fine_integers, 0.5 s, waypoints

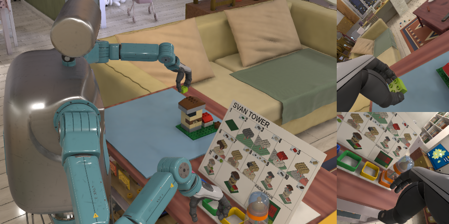R 385 -321 948, 0 0 -100, 100 0 0, 57, tips 15 10 124, 21 83 125, 4 83 125. L 558 499 931, -1 0 -100, -81 -58 1, 26, tips 15 -25 124, 21 -66 125, 4 -67 125. Base. Camera 22 -1228 1852, 23 84 -50, 97 -26 1
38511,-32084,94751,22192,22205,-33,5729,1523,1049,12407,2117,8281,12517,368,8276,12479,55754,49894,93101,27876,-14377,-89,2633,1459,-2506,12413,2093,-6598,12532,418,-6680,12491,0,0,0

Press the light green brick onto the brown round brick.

38496,-32099,94739,22193,22209,-24,5738,1538,998,12407,2112,8290,12516,371,8296,12483,62564,38329,96787,26563,-16744,-107,1086,1663,-4435,11905,2071,-5201,12143,474,-6071,12275,0,3,0
